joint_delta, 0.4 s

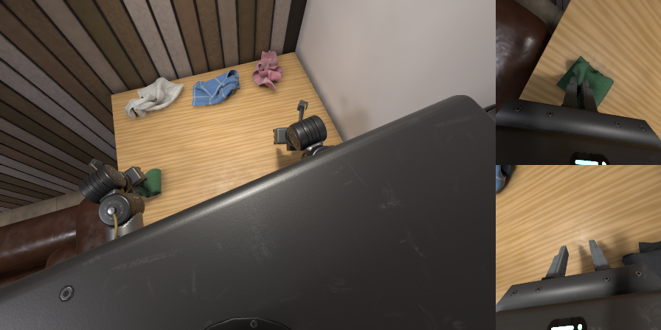R joints -12 20 -21 127 28 -85 20, 391 -288 912, 45 -8 -89, -32 -94 -8, 40. L joints -2 0 -11 108 28 -87 -4, 455 228 865, 32 -4 -95, 21 -97 11, 8. Torso joints 902. Base. Head -24 68. Camera 102 -23 1572, 34 -15 -93, -41 -91 0

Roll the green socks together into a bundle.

R500499501500500500498500 L490473565503479510450532 B500500500
